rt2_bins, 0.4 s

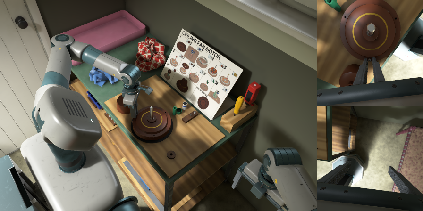R 448 -336 245, 0 0 -100, 0 -100 0, 128. L 429 312 64, 0 0 -100, -77 -64 0, 16. Base. Camera 28 -390 1075, 40 51 -76, 79 -62 0

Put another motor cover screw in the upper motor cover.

0 128 128 128 128 128 128 0 131 127 136 127 127 130 223 128 128 128
